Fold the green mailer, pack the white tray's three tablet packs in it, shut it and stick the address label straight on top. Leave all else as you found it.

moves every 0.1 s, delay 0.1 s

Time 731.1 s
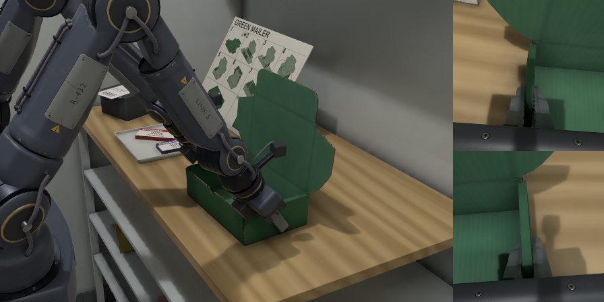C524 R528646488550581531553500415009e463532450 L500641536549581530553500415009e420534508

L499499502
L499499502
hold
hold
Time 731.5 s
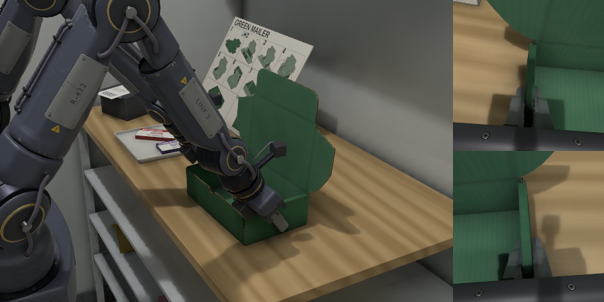C524 R528646488550581531553500415009e463532450 L500641536549581531553500415009e420534508

hold
hold
hold
hold
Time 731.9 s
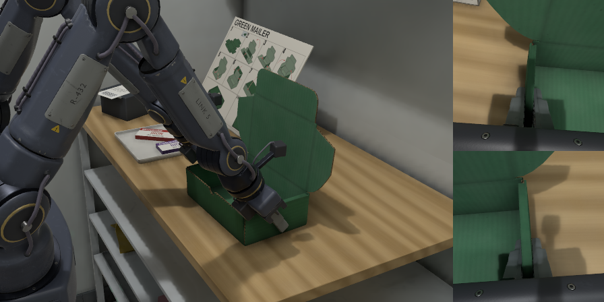C524 R528646488550581531553500415009e463532450 L500641536549581531553500415009e420534508

L499499502499499500507
hold
hold
hold
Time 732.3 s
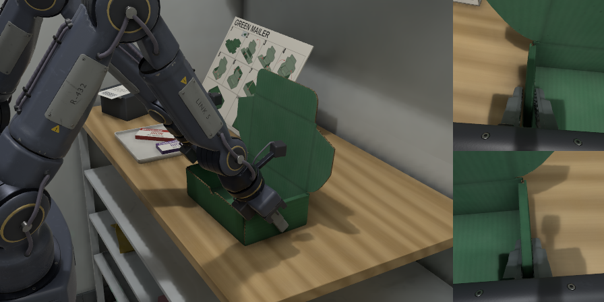C524 R528646488550581531553500415009e463532450 L500641537549581531553500415016e420534508

L499505501
L501515500500501500500
L501516500
L499510501
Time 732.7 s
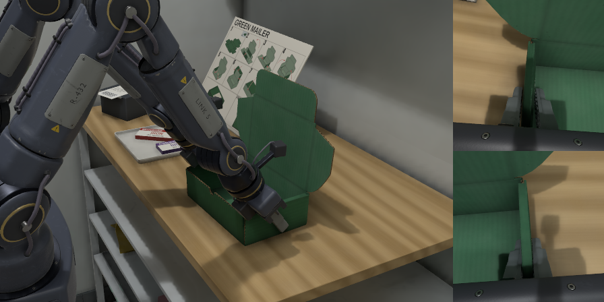C524 R528646488550581531553500415009e463532450 L501645536550581530552499415016e423537505

hold
hold
L498502501500500501491
hold
hold
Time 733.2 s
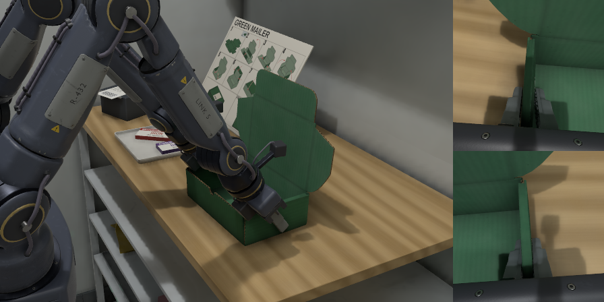C524 R528646488550581531553500415009e463532450 L501645536550581530552500415016e423537506

hold
hold
hold
hold
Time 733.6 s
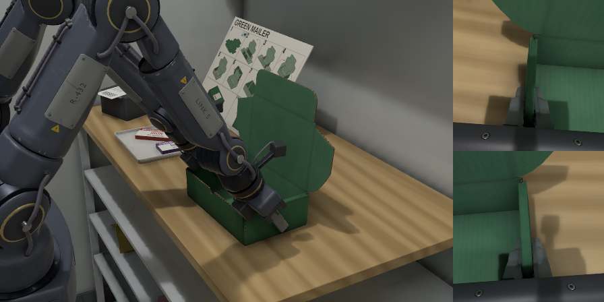C524 R528646488550581531553500415009e463532450 L500645537549581530553500415009e423537506

hold
hold
hold
hold
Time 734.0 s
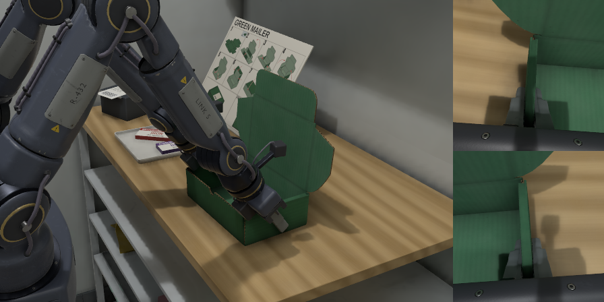C524 R528646488550581531553500415009e463532450 L500645537549581531553500415009e423537506

hold
hold
L500507499
L500513499
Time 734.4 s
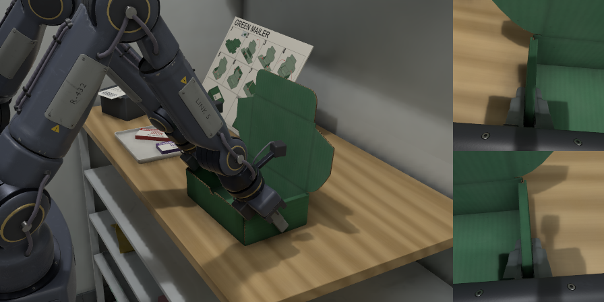C524 R528646488550581531553500415009e464532450 L500645537549581531553500415009e423537505

L500518500500500499500
L500520500501500497500
L500519500503501494500
L501517500505501492500
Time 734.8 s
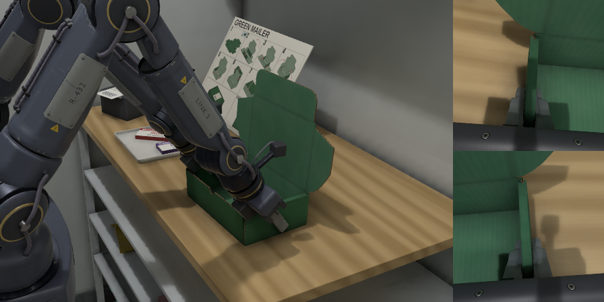C524 R528646488550581531553500415009e464532450 L500646537551580532553500415010e424539500

L501517500506500490500
L501516500507500489500
L500517500506501490500
R501500501500500500500 L501500501500500499500
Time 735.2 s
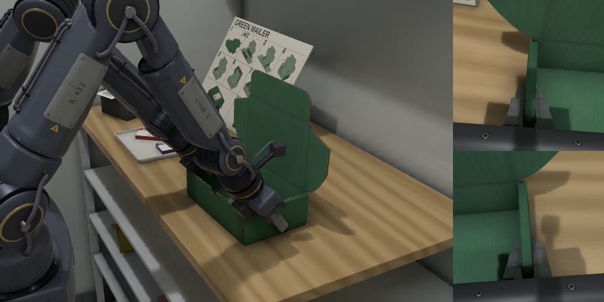C524 R528646488550581531553500415009e464532450 L501646537554577534552501415010e424541496

hold
hold
hold
hold
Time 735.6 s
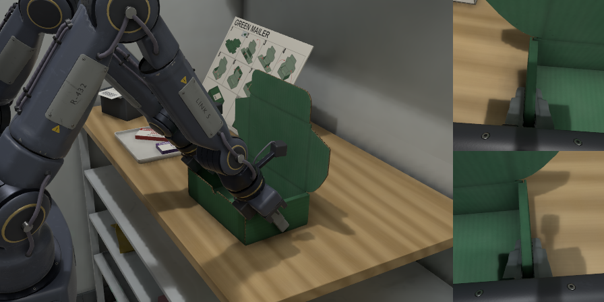C524 R528646488550581531552500415009e463532450 L501646538552578533552501415010e424540499

R499501499499500501513 L500502500502500497513
hold
hold
hold
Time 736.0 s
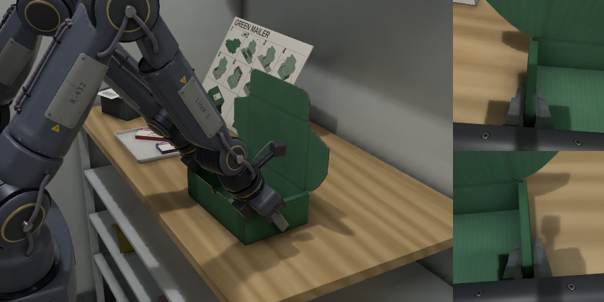C524 R528646488550581531552500415009e463532450 L501646538553578533552501415009e424540498

hold
hold
hold
L498504499501500499500
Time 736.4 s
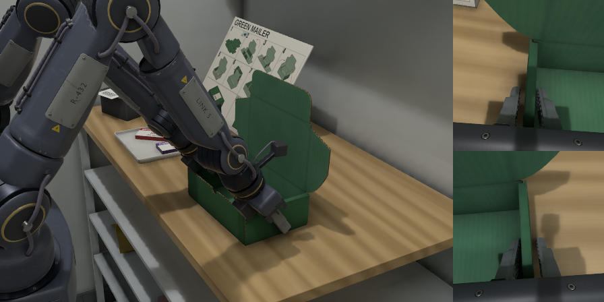C524 R528646488550581531552500415022e463532450 L502645538554577534552501415023e424540496

R498496499 L497500498
R492481496 L492485495
R487466493 L487469493
R484459491 L484460491
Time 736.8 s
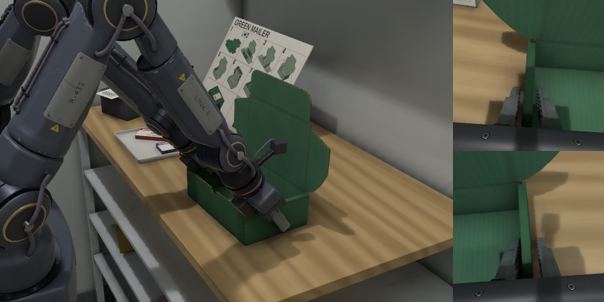C524 R526641487550581531552500415022e457527445 L499641536554577534552502415023e417535497

R486462489 L483463497500501500510
R491470480497500505500 L480478515499504502500
R495477471494500509500 L476493533499506505521
R497479466493500510500 L474499541499509507500
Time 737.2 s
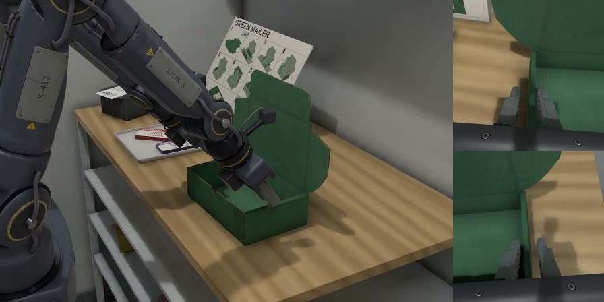C524 R521626479546584528553500415022e447522429 L491629539553578532549502413026e406525511

R496480467493500511500 L473499540498512508521
R496479467494500511500 L473499541498512508500
R496481469494500510500 L473498542498512508510
R498489482 L473497540498513509500
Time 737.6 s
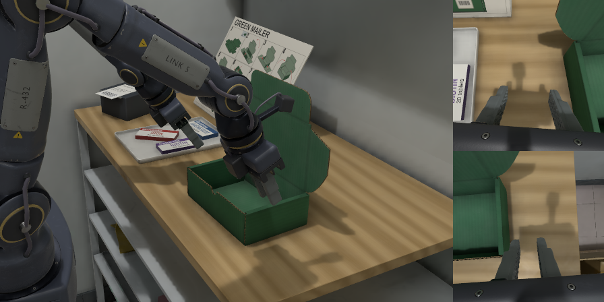C524 R520617465532593520553500415022e443521419 L480628557548585521532505406062e395523543

R499497495 L473497541498513509509
L473498542498513509500
L473499542499513509500
L472499542499513509500
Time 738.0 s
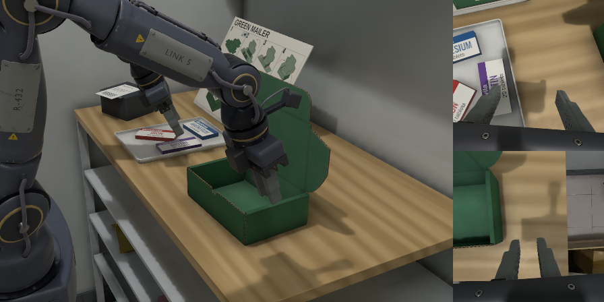C524 R520615462529594518553500415022e443521419 L468627575539591510513505401074e383526559

L472499541498513509500
L473499541498513509500
L473499541499512508500
L473499540499511508500
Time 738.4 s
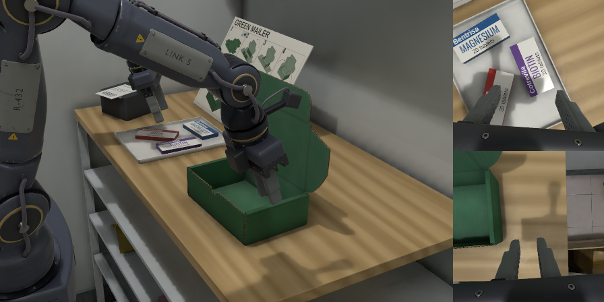C524 R520615462529594518553500415022e443521419 L456627594528596500493502400074e379529566

R499499499 L475499537499510507500
L485499522
L495499506500501501500
hold
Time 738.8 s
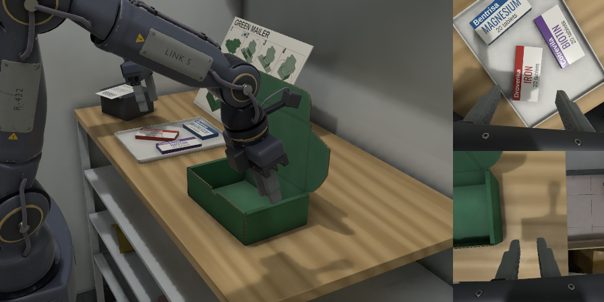C524 R520615462529594518553500415022e443521419 L448626606520598496482500402074e379532570

L500500499
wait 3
L500499499
hold
hold
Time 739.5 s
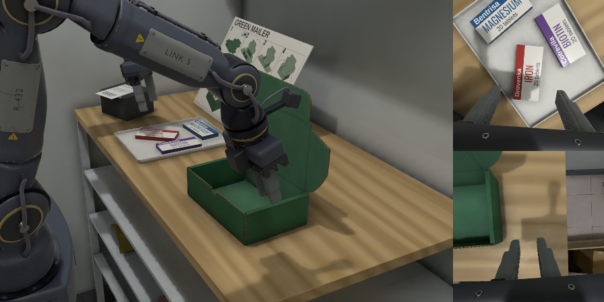C524 R520615462529594518553500415022e443521419 L448626606520598496482500402074e379532570

L501503499500500500494
L507520499500500501500
L512537500501500503500
L510541500
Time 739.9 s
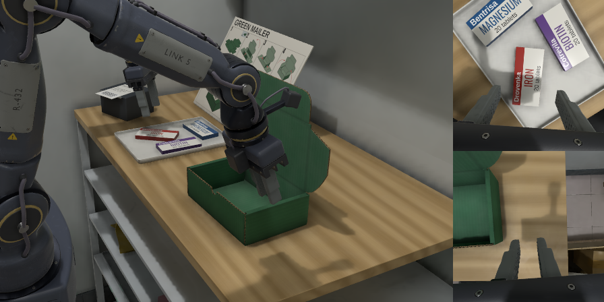C524 R520615462529594518553500415022e443521419 L451635606518598496482500402068e385535573

L505535499
R499499499 L501527499
L500518500
L499508500
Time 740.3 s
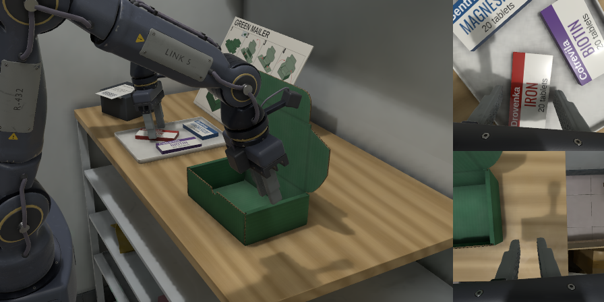C524 R520615462529594518553500415022e443521419 L453648606517598497482500402068e390540578

L499502499
hold
L499499499500500500460
L499499499500501500460
L499499499500501500460
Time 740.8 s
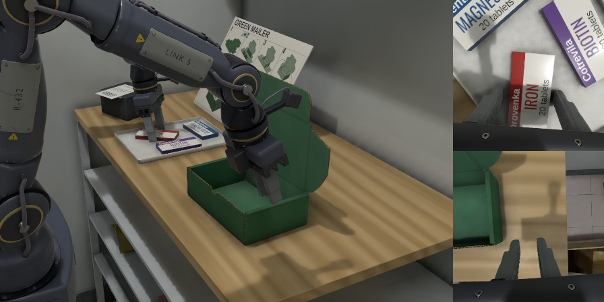C524 R520615462529594518553500415022e443521419 L453649606517598497481500402068e390541578

L500499500500500500500
L500499500500499500460
L499500499500500500490
L499496499500500500490
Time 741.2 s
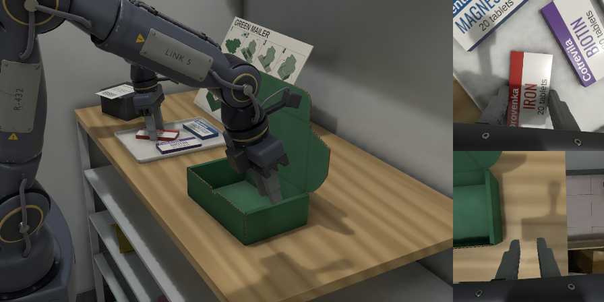C524 R520615462529594518553500415022e443521419 L453649606517598497481500402050e390541578

L499476499500500500490
L500455499500499500500
L502446495500495500500
L506452489500491500500
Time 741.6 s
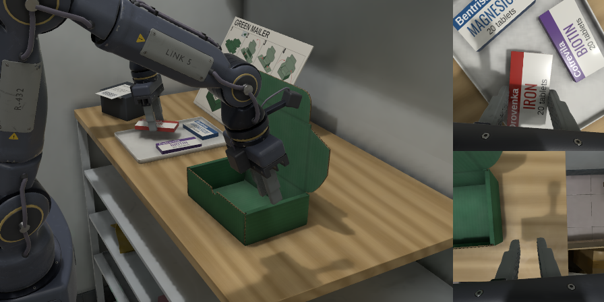C524 R520615462529594518553500415022e443521419 L453636606517598497483500401050e385534572

L515469475500488500500
L523486461500486500500
L526497455500485500500
L527499454500485500500
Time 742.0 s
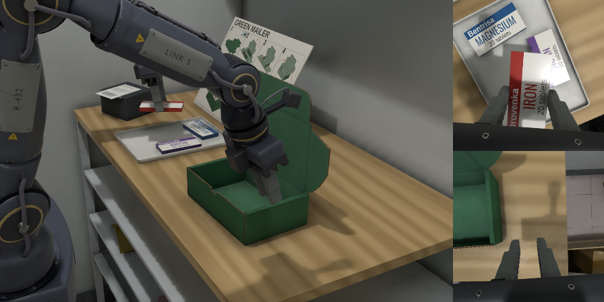C524 R520615462529594518553500415022e443521419 L461624593517598501502500400050e388530565

L527500453500486500500
L527500454500486500500
L527500454499486500500
L528500454499485499500
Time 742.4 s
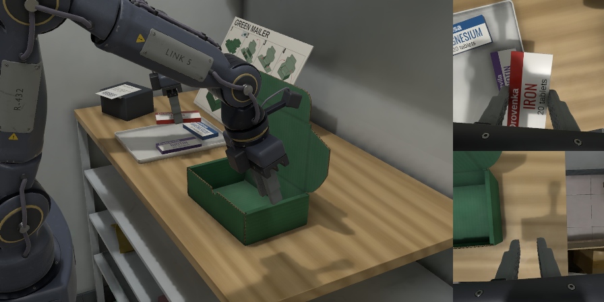C524 R520615462529594518553500415022e443521419 L473625573516599505524501403050e397529557

L527500454500485499500
L527500454500486500500
L527500453500487500500
L527500454500488500500
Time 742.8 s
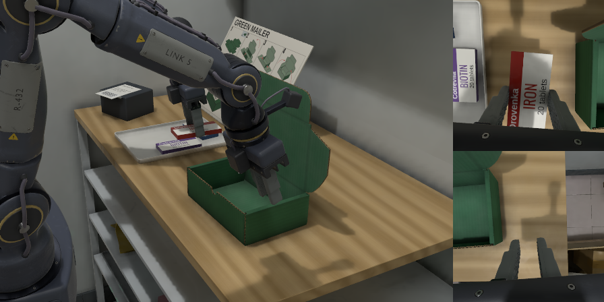C524 R520615462529594518553500415022e443521419 L486625553515599508545500411050e409530547

L526499455500493499500
L527500453
L527500454
L527500453
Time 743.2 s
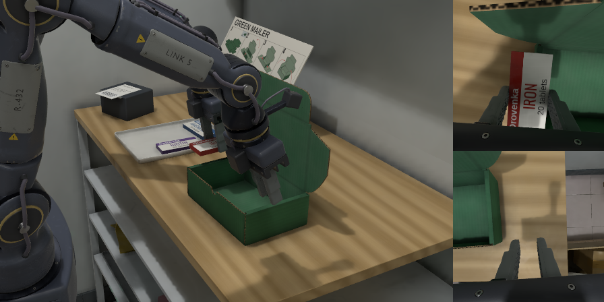C524 R520615462529594518553500415022e443521419 L498625532515598509552500415050e421535536

L526500454e526518477
L527500454
L528500453
L524500458
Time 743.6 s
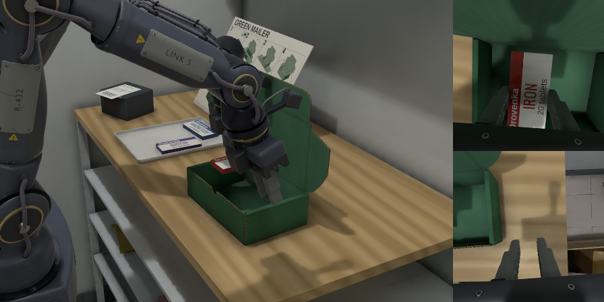C524 R520615462529594518553500415022e443521419 L511626512514599509552501415050e432543524

L514500475
hold
hold
L498499501
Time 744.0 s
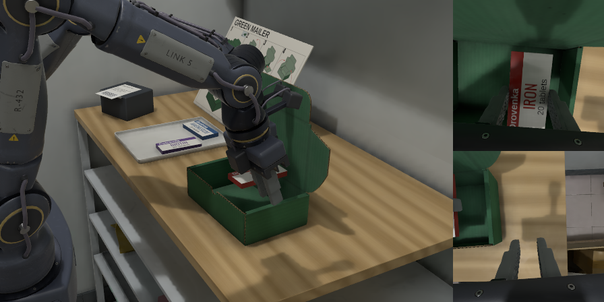C524 R520615461529594518553500415022e443521419 L516626502515598509552500415050e435547519

hold
hold
hold
L499498501
hold
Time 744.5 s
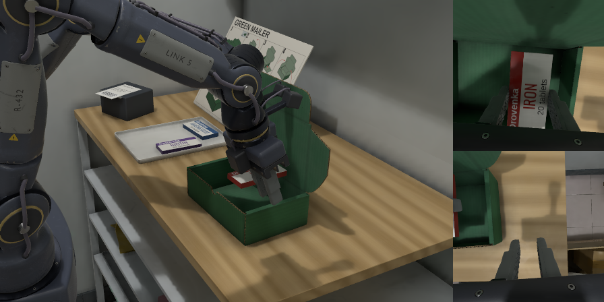C524 R520615462529594518553500415022e443521419 L516626502515598509552500415050e435547520

L498499501
hold
L499499501
L499511501
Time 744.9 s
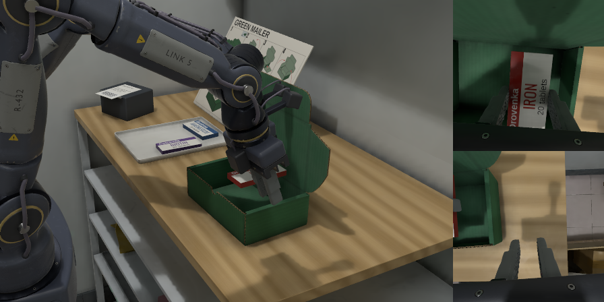C524 R520615462529594518553500415022e443521419 L516626503515598509552500415050e435547520

L499533502500499500500
L499545502
L498539501
L498530500
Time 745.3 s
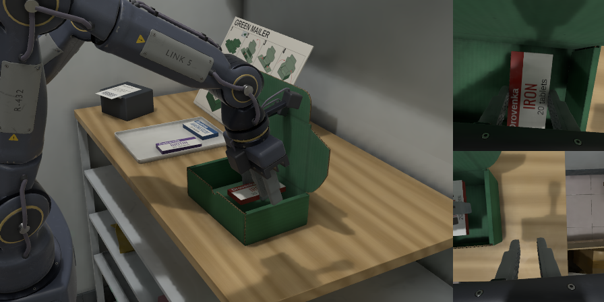C524 R520616462529594518553500415022e443521419 L516640503514598510553500415050e439552519

L499521500
L499512500500500500511
hold
L499500500
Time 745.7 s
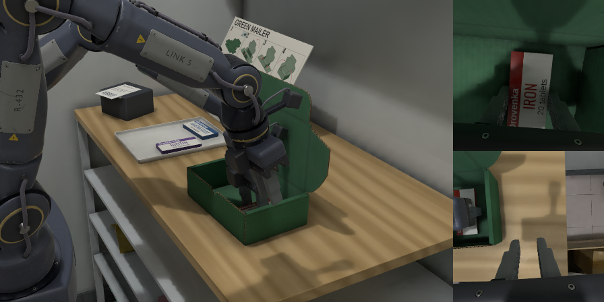C524 R520615462529594518553500415022e443521419 L516648503514599510553501415050e441555518

hold
hold
hold
L499486501500498500500
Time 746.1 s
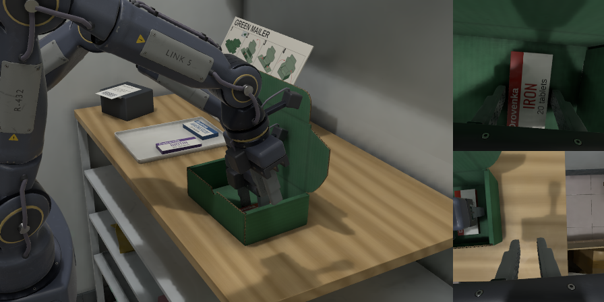C524 R520615462529594518553500415022e443521419 L516648503514598510553501415061e441555518

L499464501500495500500
L497448502500490500500
L495446504500485500503
L486459512500482500500
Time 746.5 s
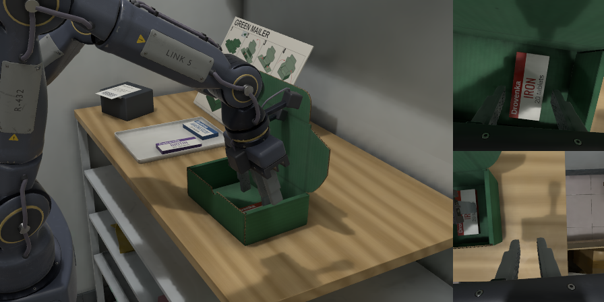C524 R520615462529594518553500415022e443521419 L516635503514598511560500420061e437550518

L473478527500481500500
L463492537500481500505
L460498540500481500500
L461499539500481500500
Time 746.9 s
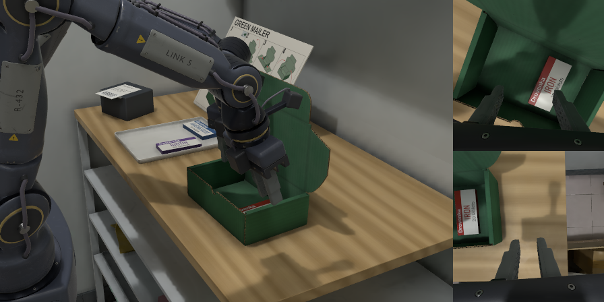C524 R520615462529594518553500415022e443521419 L504624515510598514582500442066e425536523

L461499540500481500500
L462499541500481501500
L464500543500481501500e479487519
L471500546500481500504
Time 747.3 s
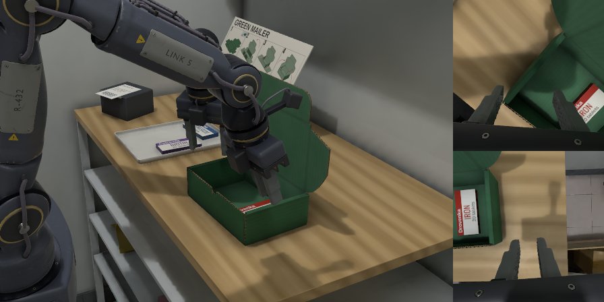C524 R520615462529594518553500415022e443521419 L488624533505599516595500468066e414529531

L478500549500481500500
L485500552500481501500
L494500553500481501500
L501501554500481500500
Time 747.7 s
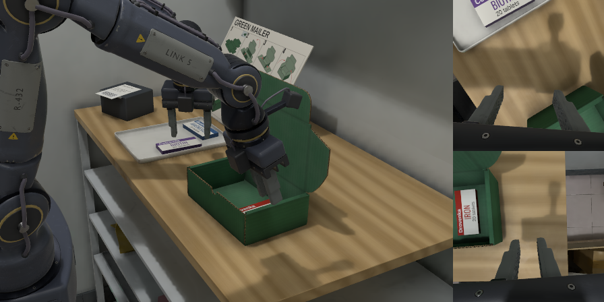C524 R520615462529594518553500415022e443521419 L479624555500599517600500497070e412529538

L504502553501482500500
L504501554501482500500
L504501554500481500500
L504501554500481499500
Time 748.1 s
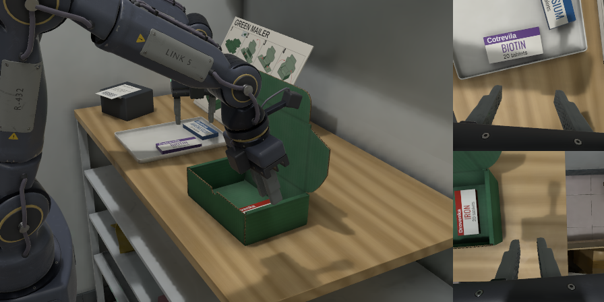C524 R520615462529594518553500415022e443521419 L481625579495599516597501525070e418535546

L505501554501481499500
L505501553501483500500
L504501553500486500500
L502501542500490500500
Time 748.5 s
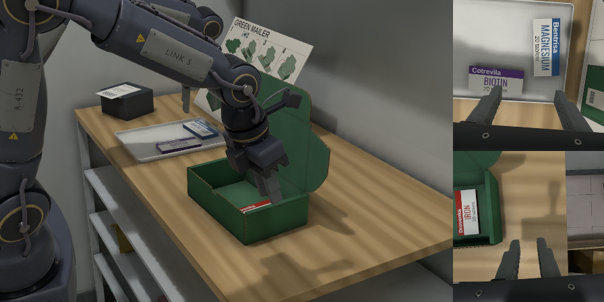C524 R520615462529594518553500415022e443521419 L484626603491598514586501551070e426547556

L501500518
L500499504
hold
hold
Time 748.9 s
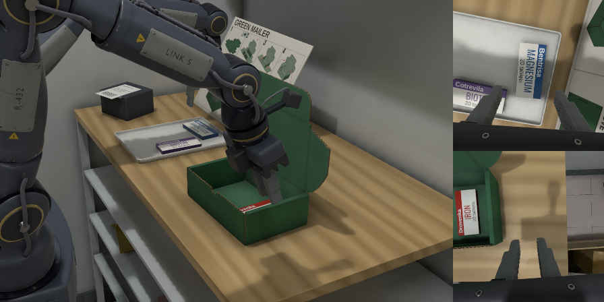C524 R520615462529594518553500415022e443521419 L484626611490599514583501556070e427550559

L495519506501501499494
L492539512
L492543510
L496537505
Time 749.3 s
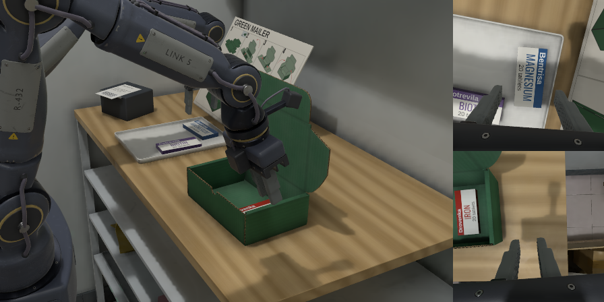C524 R520615462529594518553500415022e443521419 L482637614490598515583500555064e429554561

L498527501
L499519500
L499509500
hold
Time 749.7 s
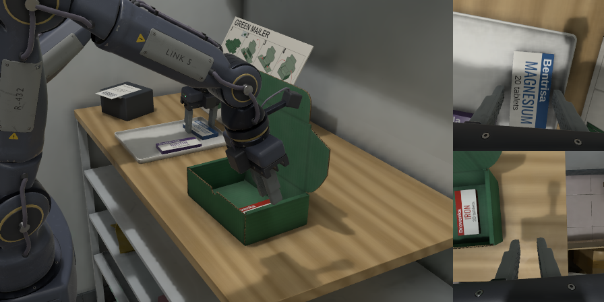C524 R520615462529594518553500415022e443521419 L482648615490598515584500555064e431558563

hold
L499498499500501500460
L499499499500501500460
L499499500500500500460
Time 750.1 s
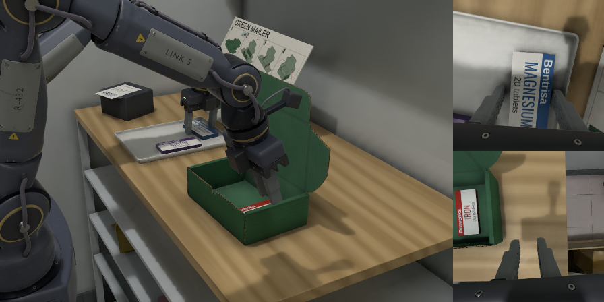C524 R520615462529594518553500415022e443521419 L482648615491598515584500555064e430558563

L499499500
hold
L499499499500500500460
L499495500500500499490
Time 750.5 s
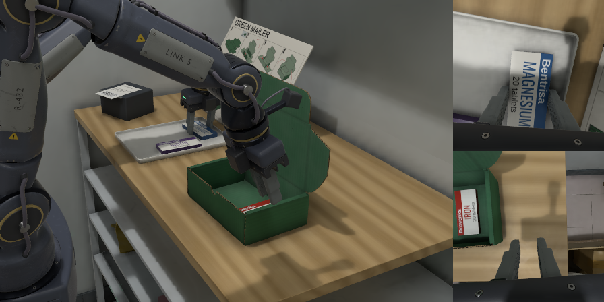C524 R520615462529594518553500415022e443521419 L481648615491598515584500555050e430558563

L499476500500500499490
L500457499500501500490
L500451498501507500500
L499457494500514500500
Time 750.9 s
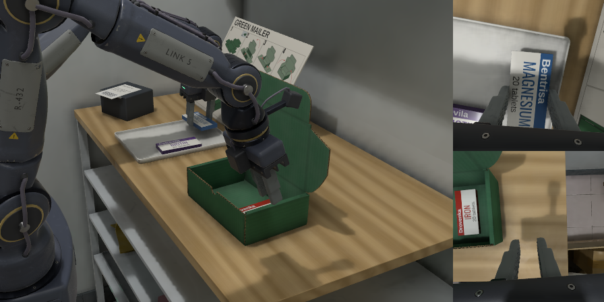C524 R520615462529594518553500415022e443521419 L482636615492599515585499553050e427551561

L497469481500517501500
L497482468500518501500
L497491460500519500500
L496497457500518500500
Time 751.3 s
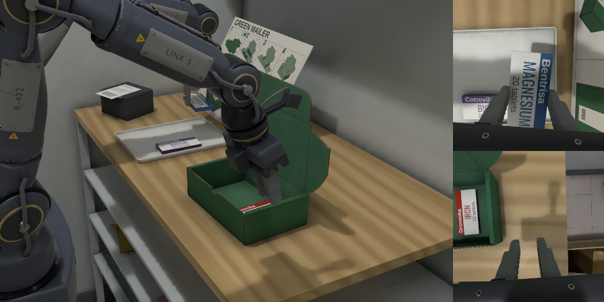C524 R520615462529594518553500415022e443521419 L481625605495598517596499529050e419540554

L496500458500517500500
L497501457500518500500
L497501457499518500500
L496500457499518500500
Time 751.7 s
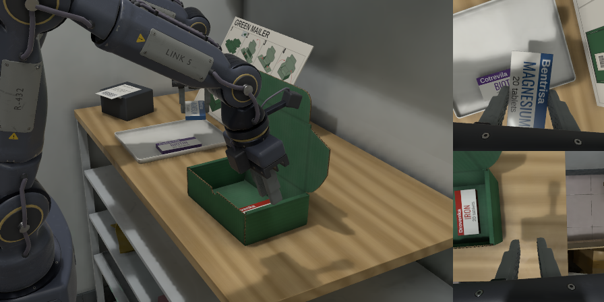C524 R520615462529594518553500415022e443521419 L480625586500598518600499502050e413533548

L496500457500518500500
L497500457500518500500
L500500458500518500500
L503500458500518500500e496497495
